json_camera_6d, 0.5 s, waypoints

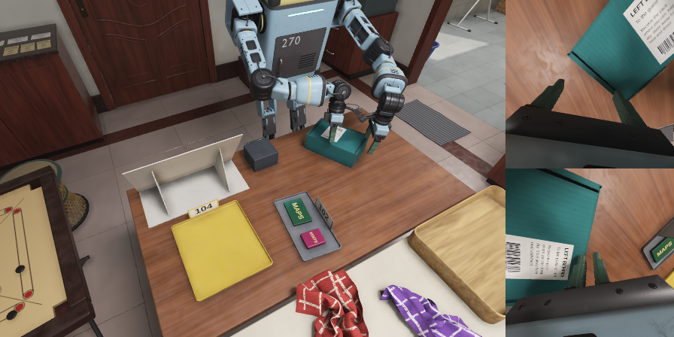R 341 -129 1214, -2 87 49, -15 48 -87, 14. L 494 -108 1196, -9 66 74, 12 -73 67, 90. Base. Camera 916, -2 -69 -73
{"right": {"position": [0.341, -0.129, 1.214], "rotation": [0.989, 0.088, -0.118, -0.146, 0.478, -0.866], "gripper": 0.014}, "left": {"position": [0.494, -0.108, 1.196], "rotation": [-0.989, -0.147, 0.014, 0.119, -0.734, 0.668], "gripper": 0.090}, "base": [0.000, 0.000, 0.000]}

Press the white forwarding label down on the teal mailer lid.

{"right": {"position": [0.323, -0.143, 1.242], "rotation": [0.836, 0.387, -0.389, -0.529, 0.379, -0.759], "gripper": 0.014}, "left": {"position": [0.486, -0.114, 1.210], "rotation": [-0.835, -0.464, 0.297, 0.546, -0.626, 0.557], "gripper": 0.089}, "base": [0.000, 0.000, 0.000]}
